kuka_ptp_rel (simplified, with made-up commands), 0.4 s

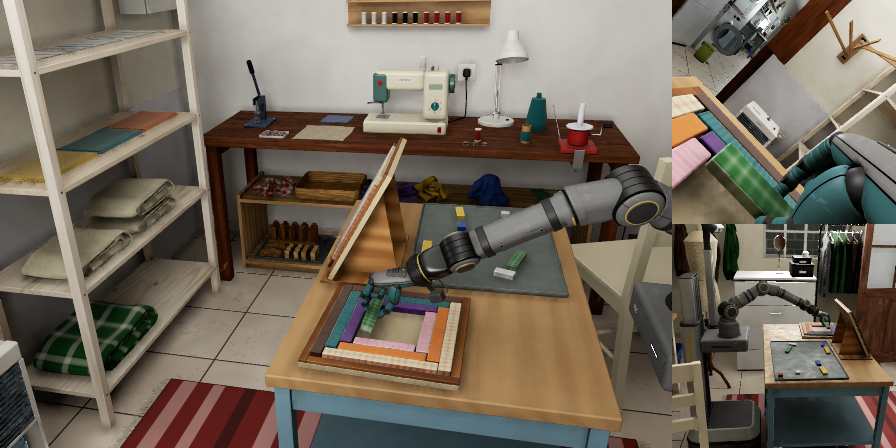R joints -30 58 -25 65 -22 9 50, 704 148 53, 33 -2 -94, 94 -5 33, 10, tips 13 23 104, 13 53 105, 5 38 53. Torso joints 468. Base. Camera 539 1178 702, 21 -89 -40, -98 -21 -3

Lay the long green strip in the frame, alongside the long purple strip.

PTP_REL {A1 -0.12, A2 1.04, A3 -0.59, A4 0.41, A5 0.06, A6 -1.66, A7 0.57}
GRIP(0.0)
SET_thumb({thumb_x 0.0, thumb_y 2.0, thumb_z -1.1})
